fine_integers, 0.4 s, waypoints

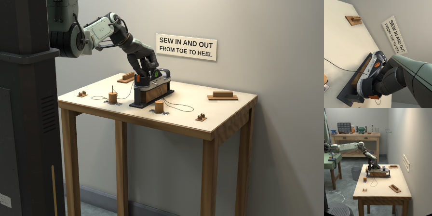R 533 26 902, 0 -43 -91, 100 1 0, 0, tips 20 45 150, 22 63 151, 8 52 86, -13 48 77. Base. Camera -888 -977 1380, 79 52 -33, 55 -83 1
53305,2568,90152,19654,19895,-4394,0,1989,4483,14960,2237,6350,15064,821,5231,8621,-1317,4834,7707,0,0,0

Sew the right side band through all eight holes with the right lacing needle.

53297,2578,90151,19661,19894,-4395,426,1987,4069,14861,2024,7719,15081,819,5227,8677,-1319,4831,7785,-1,-2,2
